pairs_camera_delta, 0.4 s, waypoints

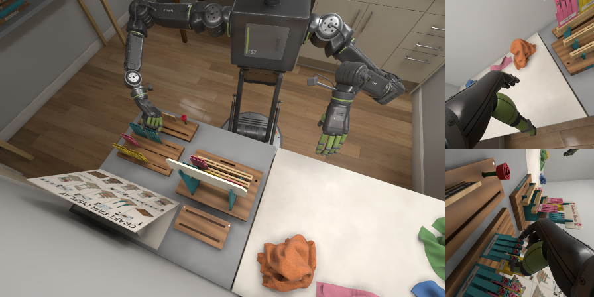R -323 -82 924, -24 91 34, 93 32 -20, 32, tips 15 14 124, 15 78 125, 6 44 68, -10 40 61, -21 40 55. L 345 -39 731, 4 46 89, 21 -87 45, 96, tips 15 12 123, 21 -106 124, 4 -106 125, -13 -107 122, -28 -104 102. Base. Camera 876, -3 -47 -88

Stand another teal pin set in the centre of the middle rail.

R: position x=+2 y=-9 z=-20 grip=-15 thumb thumb_x=+0 thumb_y=+14 thumb_z=-2 index index_x=+1 index_y=-14 index_z=-2 middle middle_x=+0 middle_y=+0 middle_z=-4 ring ring_x=+0 ring_y=+1 ring_z=-3 little little_x=+0 little_y=+1 little_z=-3 | L: position x=+0 y=+0 z=+0 | base forward=+0 left=+0 turn_left=+0.0
